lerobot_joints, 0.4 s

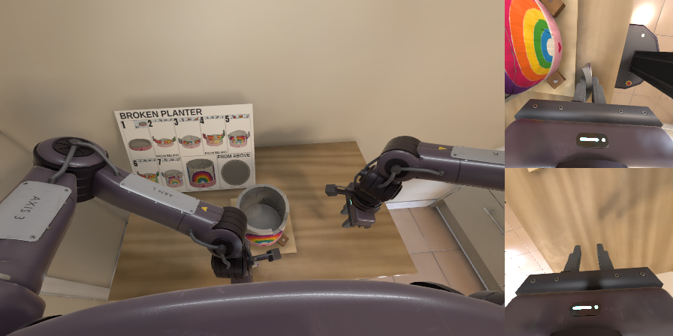R joints 96 71 -126 120 -62 -13 56, 344 -308 82, 0 0 -100, 98 -19 0, 30. L joints 73 14 -119 118 -60 -38 -82, 244 0 27, 11 -13 -99, -99 -1 -10, 10. Torso joints 819. Base. Camera 126 -8 698, 57 -4 -82, -8 -100 0
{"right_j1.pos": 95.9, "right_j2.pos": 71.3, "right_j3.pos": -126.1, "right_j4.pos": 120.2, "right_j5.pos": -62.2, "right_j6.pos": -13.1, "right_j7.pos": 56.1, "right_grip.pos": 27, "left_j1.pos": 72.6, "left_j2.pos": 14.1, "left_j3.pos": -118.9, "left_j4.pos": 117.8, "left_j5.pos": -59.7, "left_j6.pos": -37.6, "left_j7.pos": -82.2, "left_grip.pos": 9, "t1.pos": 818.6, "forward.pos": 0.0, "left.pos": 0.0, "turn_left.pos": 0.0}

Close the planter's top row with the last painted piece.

{"right_j1.pos": 96.0, "right_j2.pos": 71.3, "right_j3.pos": -126.1, "right_j4.pos": 120.2, "right_j5.pos": -62.2, "right_j6.pos": -13.1, "right_j7.pos": 56.1, "right_grip.pos": 27, "left_j1.pos": 74.4, "left_j2.pos": 14.1, "left_j3.pos": -116.7, "left_j4.pos": 120.6, "left_j5.pos": -63.6, "left_j6.pos": -36.2, "left_j7.pos": -78.4, "left_grip.pos": 0, "t1.pos": 818.3, "forward.pos": 0.0, "left.pos": 0.0, "turn_left.pos": 0.0}
